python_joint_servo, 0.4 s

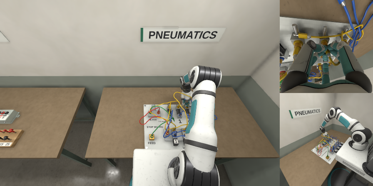R joints 15 61 78 -25 55 136, 595 -235 84, -27 -28 -92, -65 -65 39, 15, tips 0 -9 140, 14 -2 144, 13 13 143, -14 13 143, -14 -2 145. Torso joints 842. Base. Camera 20 186 933, 64 0 -77, 0 -100 0
arm.servo_j([0.266, 1.065, 1.360, -0.435, 0.961, 2.379])
arm.gripper.move(0.015)
arm.move_thumb(0.000, -0.009, 0.140)
arm.move_index(0.014, -0.002, 0.144)
arm.move_middle(0.013, 0.013, 0.143)
arm.move_ring(-0.014, 0.013, 0.143)
arm.move_little(-0.014, -0.002, 0.145)
torso.move(0.842)
base.move(0.000, 0.000, 0.000)

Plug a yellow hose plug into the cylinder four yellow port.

arm.servo_j([0.268, 1.060, 1.366, -0.426, 0.955, 2.372])
arm.gripper.move(0.027)
arm.move_thumb(0.000, -0.017, 0.146)
arm.move_index(0.014, -0.004, 0.146)
arm.move_middle(0.015, 0.020, 0.146)
arm.move_ring(-0.014, 0.018, 0.146)
arm.move_little(-0.013, -0.004, 0.146)
